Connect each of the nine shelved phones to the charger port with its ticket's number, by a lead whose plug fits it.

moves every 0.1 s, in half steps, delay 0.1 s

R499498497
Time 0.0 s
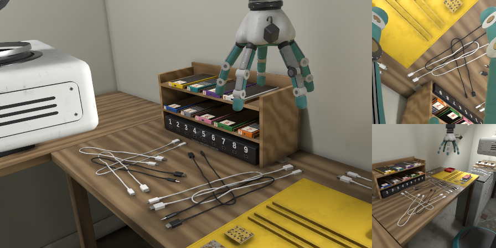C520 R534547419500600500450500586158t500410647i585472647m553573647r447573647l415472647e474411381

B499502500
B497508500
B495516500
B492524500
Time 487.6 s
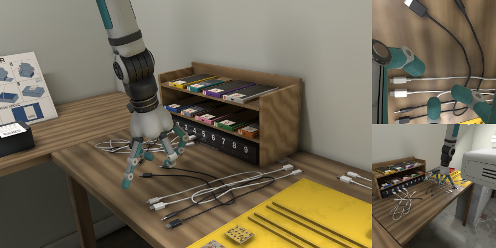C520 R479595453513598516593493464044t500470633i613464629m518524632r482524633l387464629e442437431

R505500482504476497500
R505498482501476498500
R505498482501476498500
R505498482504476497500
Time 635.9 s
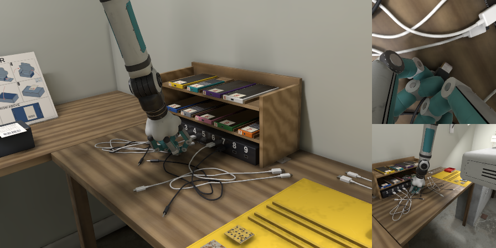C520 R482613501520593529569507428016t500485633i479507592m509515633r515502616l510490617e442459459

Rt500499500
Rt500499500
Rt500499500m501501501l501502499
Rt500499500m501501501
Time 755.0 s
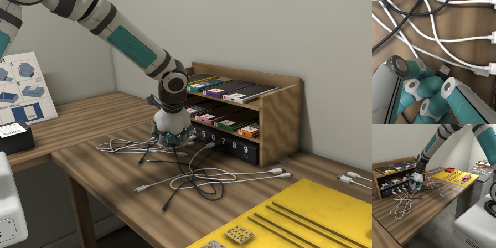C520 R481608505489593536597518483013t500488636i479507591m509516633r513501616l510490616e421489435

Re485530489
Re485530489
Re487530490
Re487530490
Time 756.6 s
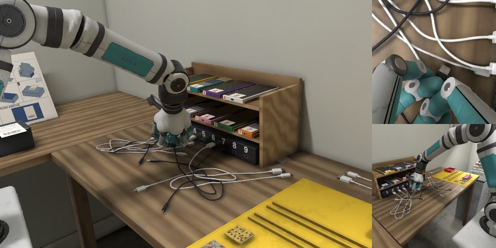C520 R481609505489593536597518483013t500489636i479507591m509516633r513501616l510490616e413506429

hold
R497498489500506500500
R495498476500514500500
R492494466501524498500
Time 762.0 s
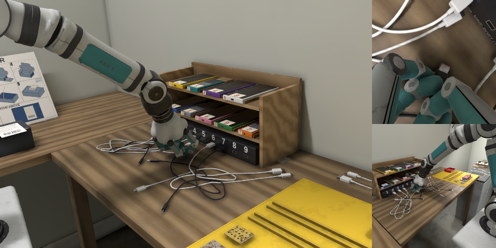C520 R487612499522591536557518420015t500487636i480507592m511517634r514501617l510489617e404502424

Rt500499500
Rt500499500
Rt500499500m501501501
Rm501501501
Rt500499500
R499496497t500488502m505506506r497486485l506514486
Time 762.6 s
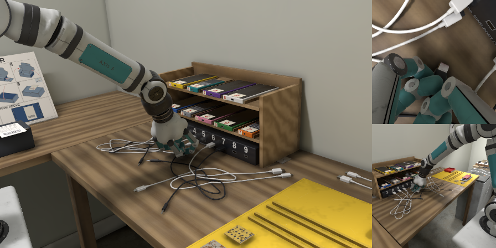C520 R487612499522591536557518420018t500485636i480507592m513519635r514501617l510489618e404502424

R499490497t500482502r497485483l506515484
R498482495501500498500t500482502m504505506r497485483l506514484
R494478490502500497500t500486501m504505505l506514484
R489476483504502493500t500493500m503505505r497485483l506514484
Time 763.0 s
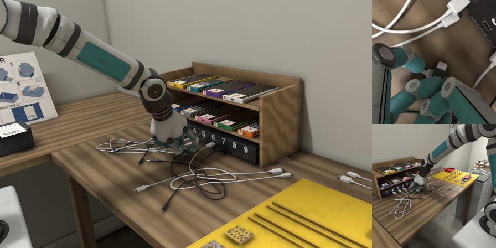C520 R487610499523590537557518420035t500467638i479507591m518524642r514501616l510490616e403501424

R482480474505502487500m503505504
R475488468504502484500l506514484
R478494469504500484500m501501501
R485496478502500488500
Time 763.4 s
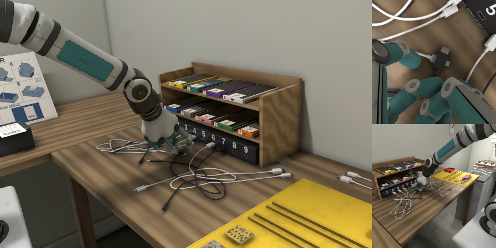C520 R483606493533586540559514420042t500462638i479507591m521530646r514501616l510490616e393498416

R493498487
hold
hold
hold
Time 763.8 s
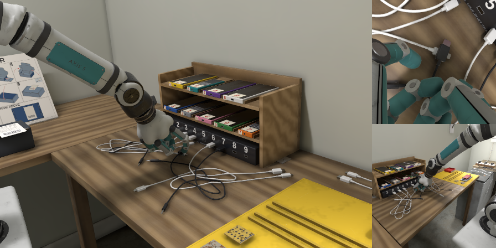C520 R482606492535585540559513420043t500462638i479507591m521530646r514501616l510490616e391498415

Rt500492502m494491500
Rt500513499m494491501
Rt500523499m493491501
Rm494492499
Rt500511500
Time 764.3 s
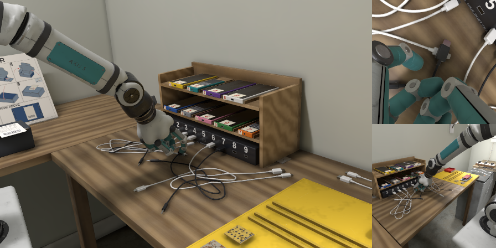C520 R482606492535585540559513420026t500477638i479507591m515521648r514501616l510490616e391498415

Rt500503502
Rt500500502
Rt500499502
Rt500498502
Rt500498502
Rt500498502
Rt500499502
Rt500488502m505506500
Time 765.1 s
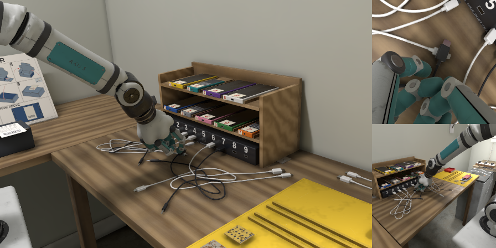C520 R482606492535585540559513420020t500480642i479507591m512517646r514501616l510490616e391498415

Rt500477502
Rt500476502
Rt500484501
hold
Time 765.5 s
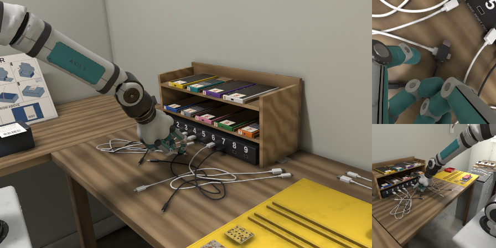C520 R482606492535585540559513420041t500456645i479507591m517522646r514501616l510490616e391498415

Rt500497500
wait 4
Rt500507500m495494500
Rt500522501
Rt500522500
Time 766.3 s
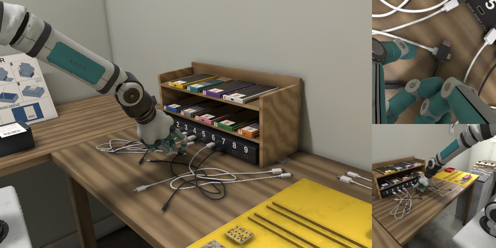C520 R482606492535585540559513420042t500454645i479507591m516522646r514501616l510490616e391498415

Rt500516500
Rt500506500m499499500
Rt500502500
hold
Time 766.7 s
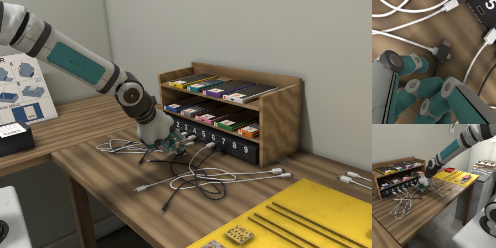C520 R482606492535585540559513420022t500477646i479507591m512517646r514501616l510490616e391498415

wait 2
R503502504t500501499r499495496l502504496
R509506509499500497500
R511510513497500496500t500501499
R513512514t500501499r499496496l502504496
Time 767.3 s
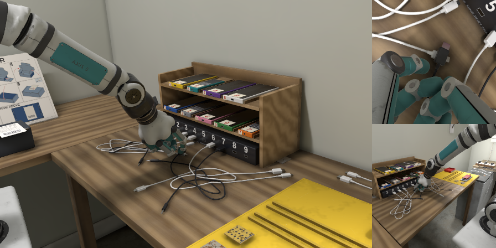C520 R483607493536585539559512420022t500478645i479507591m512517646r513501616l510490616e393498416

R509514509498500499500t500501499
R505512503t500502499
R502508501t500502499
R501504498
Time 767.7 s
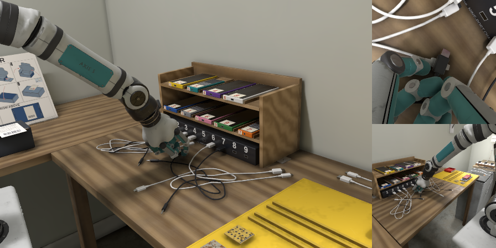C520 R485610495537585538559510420020t500479644i479507591m512517646r513501616l509490616e396499419

R499502497t500501499
R499500497
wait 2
Rt500502502m499498500
hold
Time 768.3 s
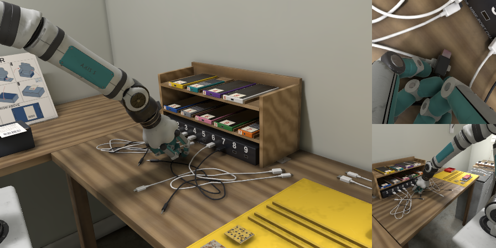C520 R485611496537585538559510420019t500481643i479507591m512517646r513501616l509490616e397499420

hold
Rt500502501m498498500
Rt500502501
Rt500502501m498498500
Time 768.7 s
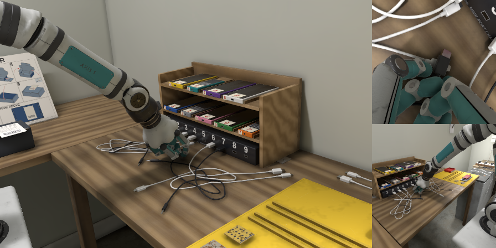C520 R485611496537585538559511420016t500483645i479507591m510514647r513501616l509490616e397499420

Rt500502501m499498500
Rt500502501m499498500
Rt500503500m499498500
Rt500505499m499498500
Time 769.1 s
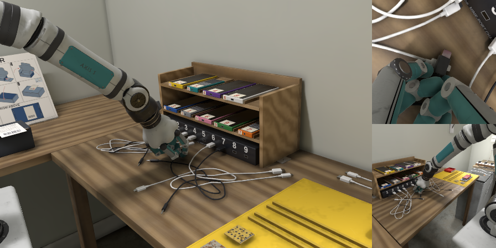C520 R485611496537585538559511420013t500485647i479507591m509513647r513501616l509490616e397499420

Rt500506498m499498500
Rt500506498m498498500
Rt500508496
Rt500508496m498498500
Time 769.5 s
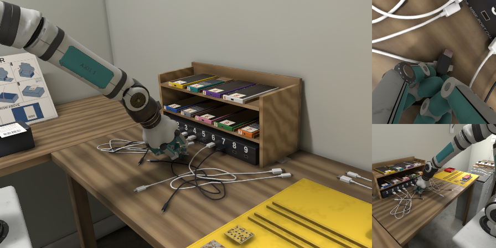C520 R485611496537585538559511420008t500491645i479507591m508511647r513501616l509490616e397499420

Rt500508496m498497499
Rt500508495
Rm498496498l502504496
hold
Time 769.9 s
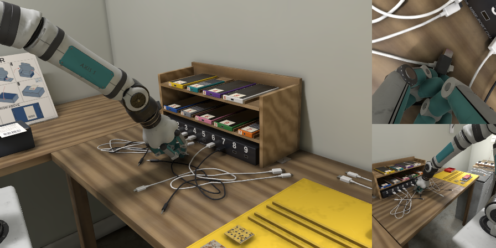C520 R485611495537585538559510420005t500494644i479507591m507510647r513502616l509491616e397499420

R499496497t500508495
R499494497t500506496
R499490497t500504497
R501484498
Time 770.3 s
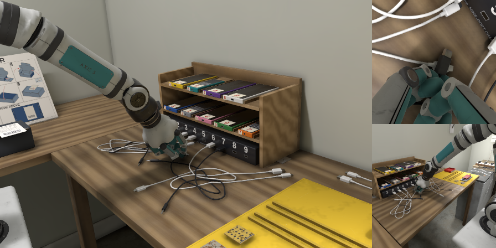C520 R485611495537585538559510420004t500495643i479507591m507510647r513502616l509491616e396499419

hold
R499494497
hold
hold
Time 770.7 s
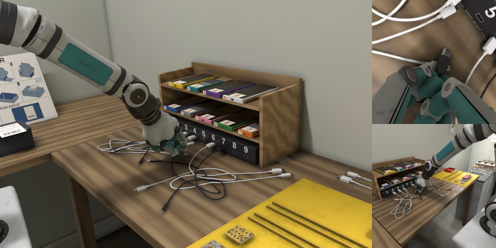C520 R485609495537585538559510420004t500495643i479507591m507510647r513502616l509491616e396499419

R499504497
R499508497
R499508497
R498506499
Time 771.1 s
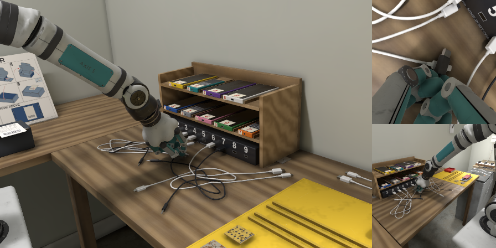C520 R485610495537585538559510420004t500495643i479507591m507510647r513502616l509491616e396499419

R498504499
R501500498
hold
hold
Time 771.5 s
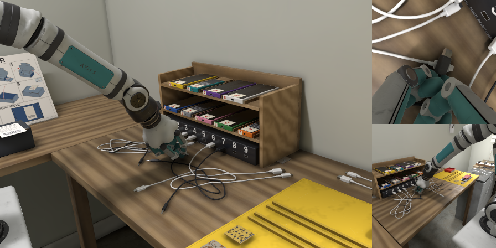C520 R485611496537585538559510420004t500495643i479507591m507510647r513502616l509491616e397499420

R499498497
Rt500496500m501502500
Rt500496501m502502500
Rt500496501
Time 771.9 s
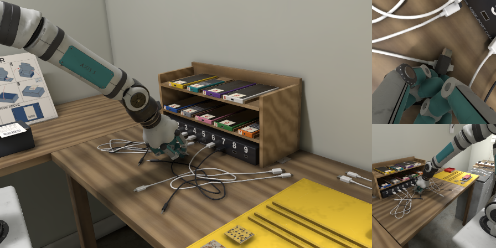C520 R485611495537585538559511420007t500492643i479507591m508511647r513502616l509491616e397499420

Rt500496501m502502500
Rt500496501m502502500
Rt500496501
Rt500496501m502502500
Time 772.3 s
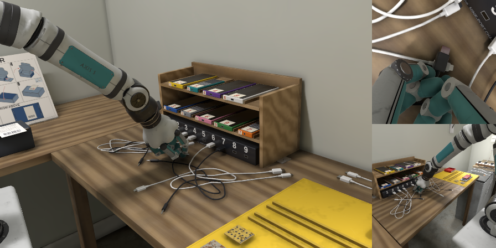C520 R485611495537585538559511420012t500488644i479507591m510513647r513502616l509491616e397499420

Rt500496500
hold
Rt500500499
Rt500502498m500500499
hold
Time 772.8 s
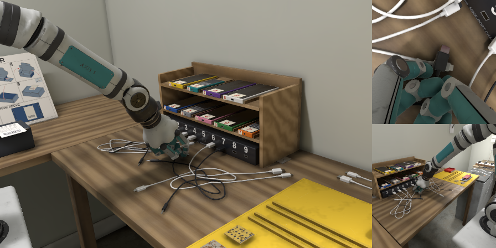C520 R485611496537585538559510420015t500485643i479507591m511514647r513502616l509491616e397499420

Rt500502499
R499498497501500498500t500501499
R499502502499502490500t500499500
R499502506497504485500t500497500
R499500506497502489500
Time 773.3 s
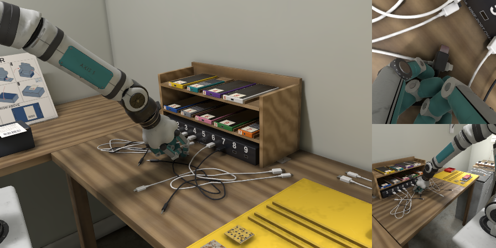C520 R485611496541583537558507419014t500486642i479507591m511514646r513502616l509491616e396499420

hold
Rt500500499
Rt500501499
Rt500506498m498498500
hold
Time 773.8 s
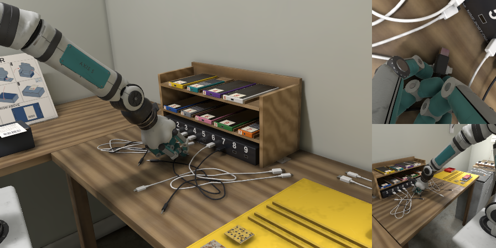C520 R485612497544582536558504419015t500484642i479507591m511514646r513502616l509491616e396499420

Rt500506498
Rt500506498m499498500
Rt500506498m499498500
Rt500506498m499498500
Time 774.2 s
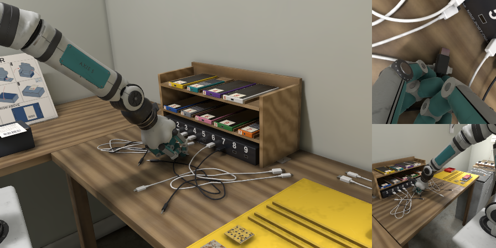C520 R485612497544582536558504419008t500492639i479507591m509512646r513502616l509491616e396499420

Rt500506498m498498500
Rt500506498
Rt500506497
Rt500507496m499498500
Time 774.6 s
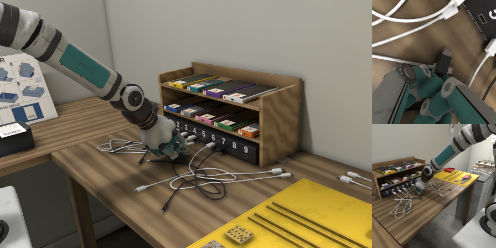C520 R485612497544582536558504419005t500497639i479507591m508512647r513502616l509491616e396499420

Rt500507495
Rt500507495
Rt500507495r499496496l502504496
hold
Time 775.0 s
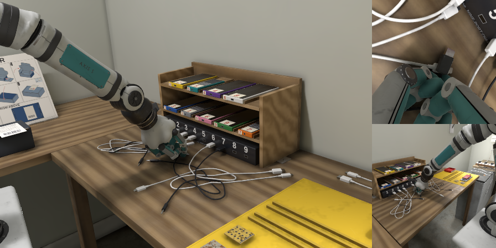C520 R485611497544582536558504419004t500498638i479507591m508512648r513502616l509491616e396499420

hold
R499496497
R499488497
R499484497
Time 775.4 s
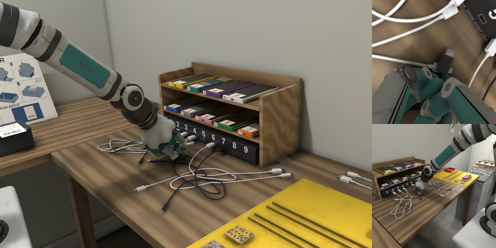C520 R485611497544582536558504419004t500498639i479507591m508512648r513503615l509492616e396499420

Rt500501499l502504496
R499496497r499496496
hold
hold
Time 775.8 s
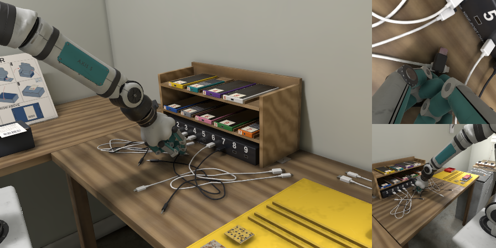C520 R485609497544582536558504419002t500498638i479507591m507510647r513503616l509492616e395499419

R496490491t500500503r497485486l506513484
R494484483
R494488485t500500503
Rt500500502r497485486
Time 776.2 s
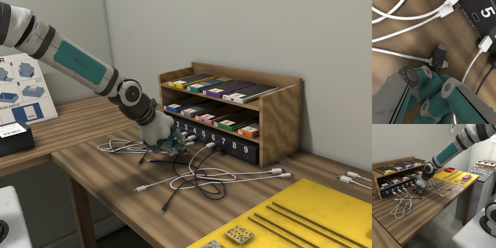C520 R484607495544582536558504419003t500497642i479507590m507510647r513503615l509492616e393498417

R499498497t500500501
Rt500500501
Rt500495500m506508500
Rt500482504
Rt500482503m506508500
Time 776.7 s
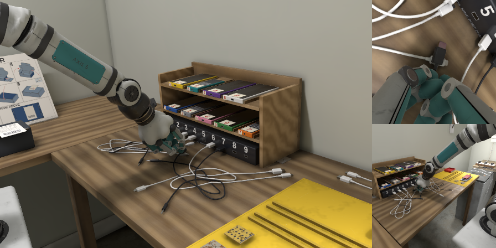C520 R484607494544582536558504419012t500490644i479507590m511515647r513503615l509492616e393498417

Rt500482502m506508500
Rt500482501
Rt500482500
Rt500482499
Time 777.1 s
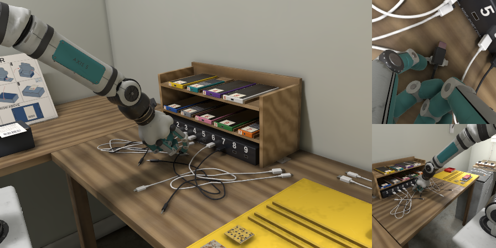C520 R484607494544582536558504419031t500469647i479507590m516521647r513503615l509492616e393498417

Rt500490497
Rt500497497
hold
Rt500501499
hold
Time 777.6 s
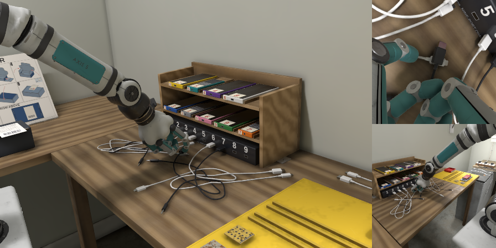C520 R484607494544582536558504419040t500457644i479507590m516523647r513503615l509492616e393498417

Rt500499500
Rt500493501m495494500
Rt500515501
Rt500521501
Rt500521501
Rt500509501
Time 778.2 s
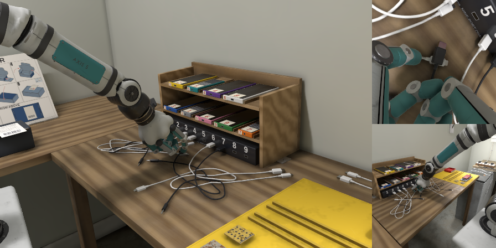C520 R484607494544582536558504419026t500471645i479507590m512517647r513503615l509492616e393498417

hold
hold
hold
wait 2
R511498501503504504500
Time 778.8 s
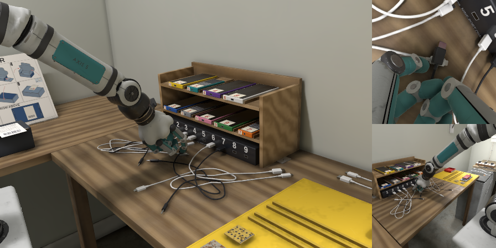C520 R484607494544582536558504419022t500476646i479507590m512517647r513503615l509492616e393498417

R524496506501508510500
R534496512501510514500
R539496520503512515500
R535498528503510511500
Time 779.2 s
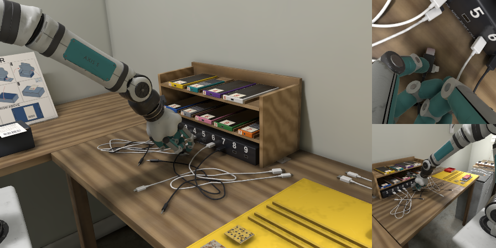C520 R490607497539585534552510415022t500476646i479507590m512517647r513503615l509492616e397499420

R527502533t500501500
R515510527
R507514513
R502512501
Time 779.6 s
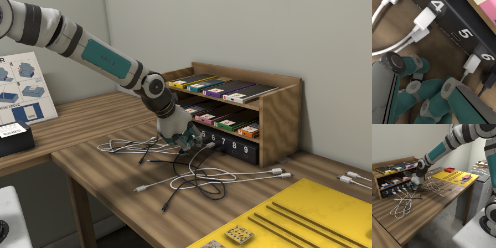C520 R495609504538586534549512414022t500477646i479507590m512517647r513503615l509492616e404502427

R498510495
R496506491
R494500490
R494498490
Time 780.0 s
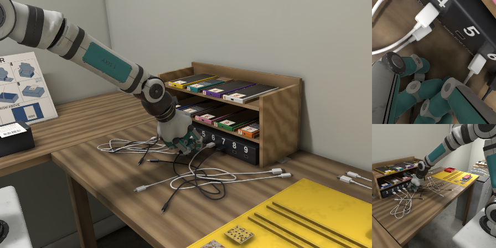C520 R494611502538586534549512414022t500477646i479507590m512517647r513503615l509492616e404502426

R496498491
R498496495
R499492497
R499484497
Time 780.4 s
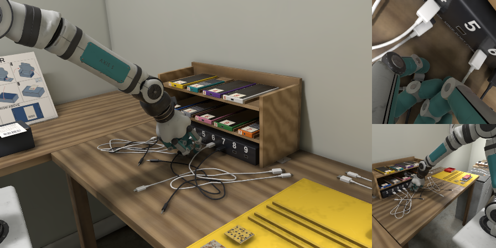C520 R494611501538586534549512414022t500477646i479507590m512517647r513503615l509492616e404502426

R496478495500496500500
R487480486503488499500
R476486473503478499500
R466492463503470499500
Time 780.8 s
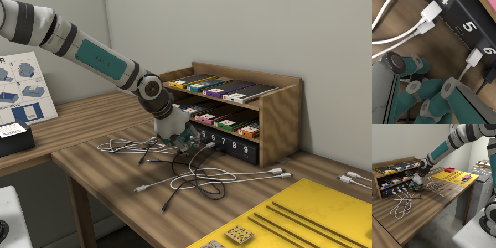C520 R492607500536586537555513417022t500477646i479507590m512517647r513503615l509492616e401501423

R462494461504468497500
R469496465504472497500
R478498474501478498500
R489500487500488500500
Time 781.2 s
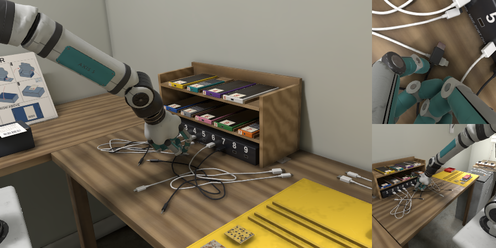C520 R484606492527584546573513433022t500477646i479507590m512517647r513503615l509492616e395499416

hold
hold
hold
R500500504498506499500t500500499r499495496l502504496
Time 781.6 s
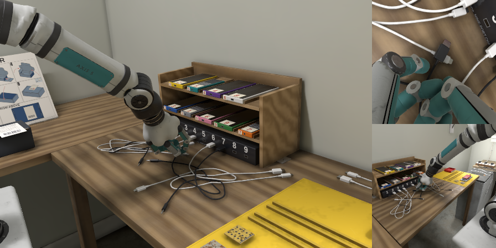C520 R484607492527584547574513434022t500477646i479507590m512517647r513503615l509492616e395499416

R500504512497512498500
R502508517496514500500
R502510517496514500500t500501499l502504496
R502512513497510498500t500502499
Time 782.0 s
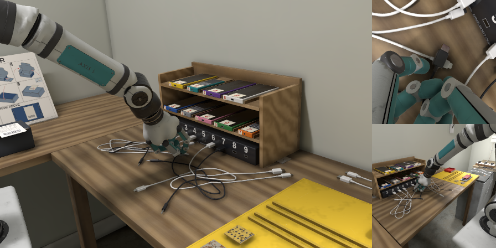C520 R484608495531586542568511427022t500477645i479507591m512517647r513503615l509492616e396499418

R502512505t500502499
R502508501t500502499
R500504500t500501499
R498502499
